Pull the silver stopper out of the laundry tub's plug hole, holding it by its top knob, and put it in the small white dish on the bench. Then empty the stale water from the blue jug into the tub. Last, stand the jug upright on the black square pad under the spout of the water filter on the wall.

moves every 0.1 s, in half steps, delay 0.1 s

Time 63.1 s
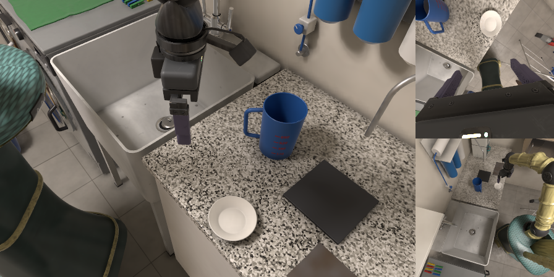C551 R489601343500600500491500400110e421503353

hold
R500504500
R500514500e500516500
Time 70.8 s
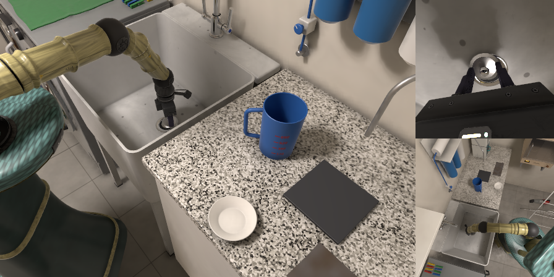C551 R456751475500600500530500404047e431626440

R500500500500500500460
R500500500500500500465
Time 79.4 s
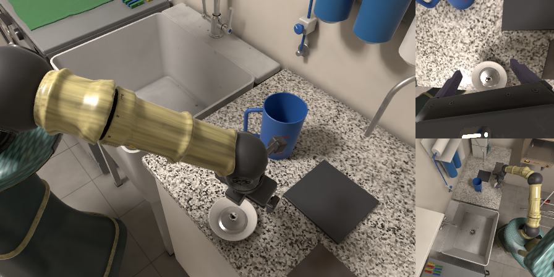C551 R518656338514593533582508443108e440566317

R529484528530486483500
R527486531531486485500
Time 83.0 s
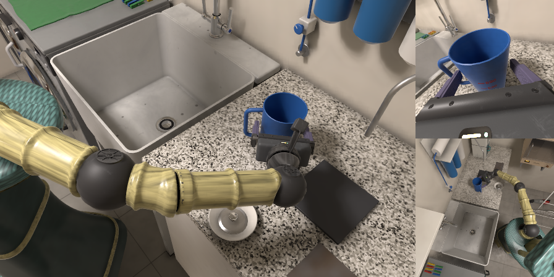C551 R542653382516535592598500483108e457613321

R501506523
R501502515
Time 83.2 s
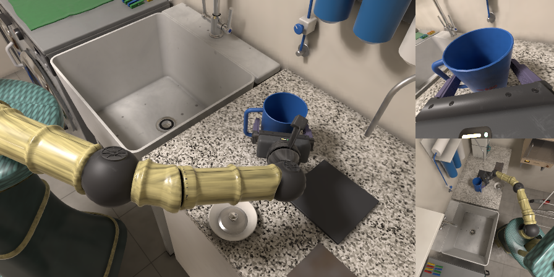C551 R542654385516535592599500483108e457614322

R501500508
hold
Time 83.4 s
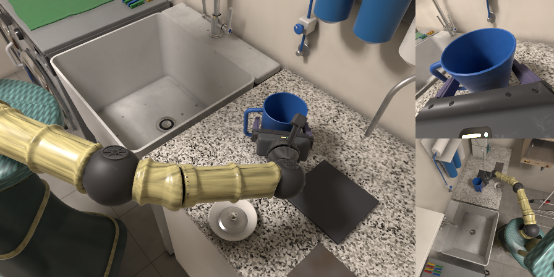C551 R542654386516535592598500483108e457614322

hold
hold
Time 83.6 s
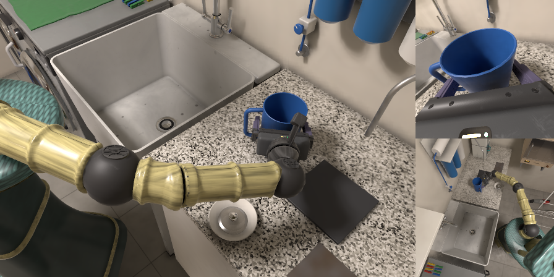C551 R542654386516535592598500483108e457614322

R500500500500500500460
R500500500500500500460
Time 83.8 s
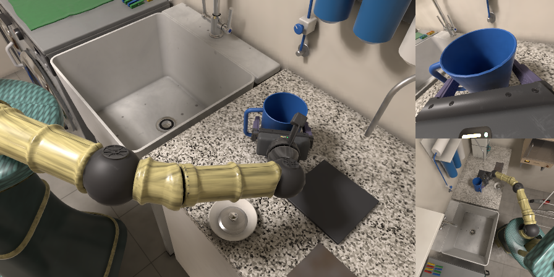C551 R542655386516535592598500483105e457614322

R498500501500500500460
R498500501500500500490
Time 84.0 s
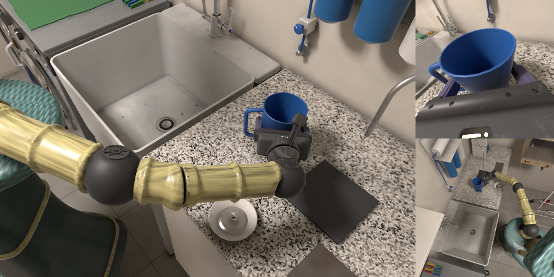C551 R542655386516534592598500483099e457614322

R497496499500500500490
R499492498500500500490
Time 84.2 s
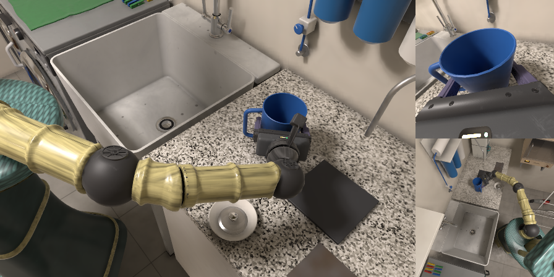C551 R542655385516535592598500483099e457614322

R499482503
R496472508
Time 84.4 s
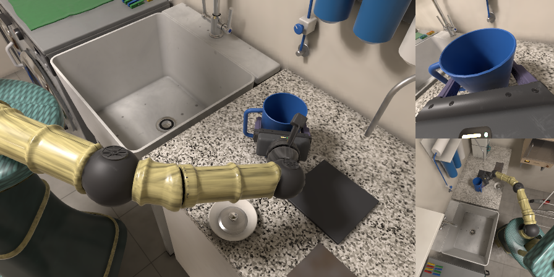C551 R542653386516535592598500483099e457613322

R488468515502502499500
R478466522502504499500
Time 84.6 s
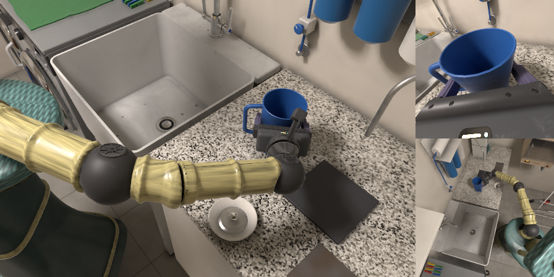C551 R541650387517534592598500482099e456610320

R464468536500508500500
R450476551500510500500
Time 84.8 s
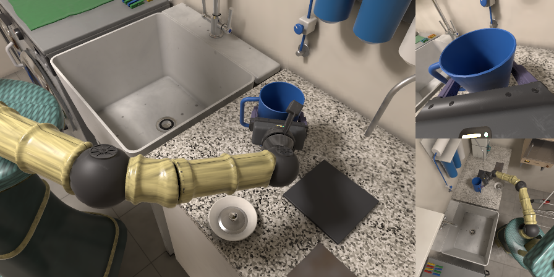C551 R538647391520534592598500479099e454606316

R439486563500510500500
R435490569500512500500
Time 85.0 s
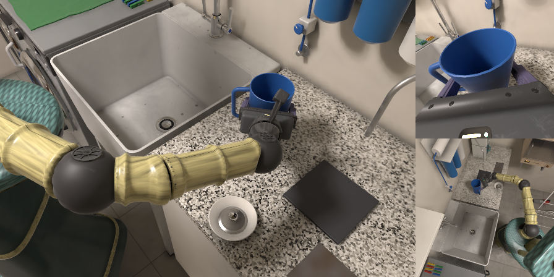C551 R532645398524534591597500475099e451601311

R432494574500512500500
R427494578500512500500
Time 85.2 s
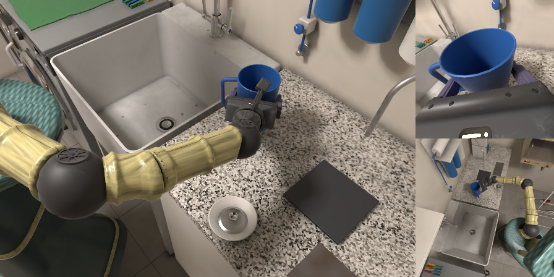C551 R525645405528534590595500470099e448599309

R429494577500514500500
R425494576500514500500
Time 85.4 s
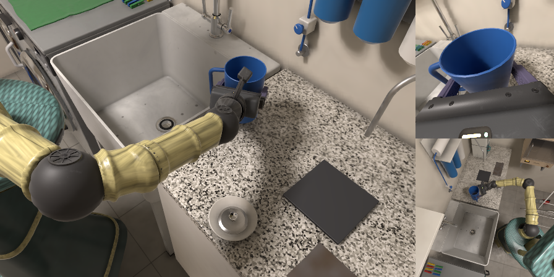C551 R516644414533535588594499465099e447597308

R428494575500512500500
R434496573499512498500
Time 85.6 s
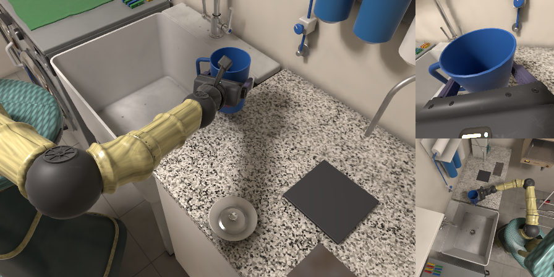C551 R508644422537535586592499460099e448597309

R434498573498512494500
R432500574495512491500
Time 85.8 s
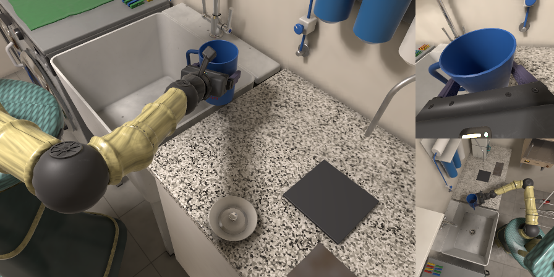C551 R501644430542535584590497456099e450597312

R433502571489512487500
R435502571485512482500
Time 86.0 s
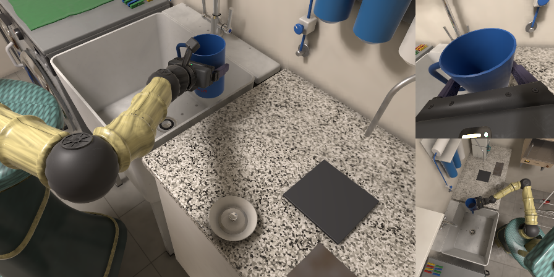C551 R494644438548536580587491452099e454596318

R441504562482510479500e537482584
R452506550481506475500
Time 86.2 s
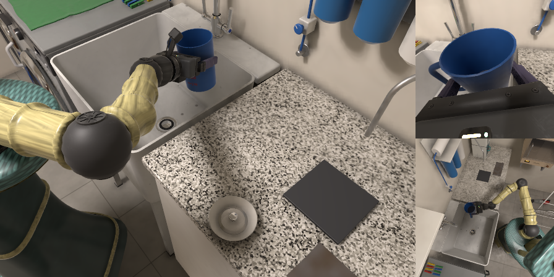C551 R488645445554537576584481450099e458594328

R465506535478504474500
R476504523478502472500
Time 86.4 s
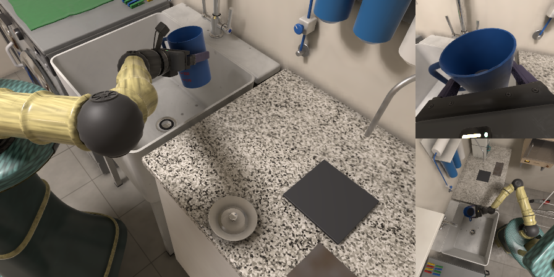C551 R484646449559537572581468450099e460591336

R486506515476500472500
R494508508476498474500e506478549
